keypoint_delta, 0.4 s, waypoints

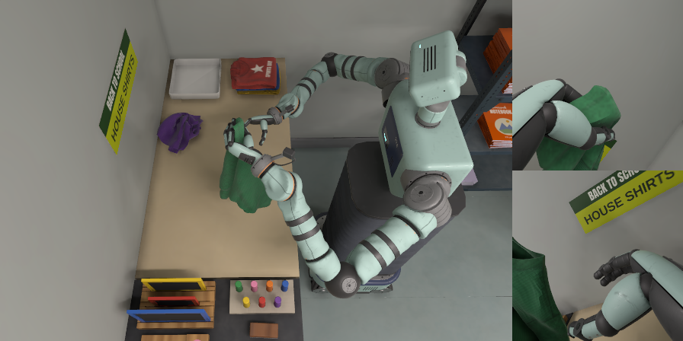R -33 1036 749, -30 21 -93, -95 -14 28, 62, tips 13 2 104, 18 76 105, 3 76 105. L -63 742 588, -18 -14 97, 94 25 21, 0, tips 13 -30 105, 17 -42 105, 4 -41 106. Base. Camera 2129, -1 86 52, 100 1 0

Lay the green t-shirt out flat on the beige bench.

R470548445532451494520450482t500500500i500500500m500500500 L501500499t502476489i500516492m500509494 B500500500
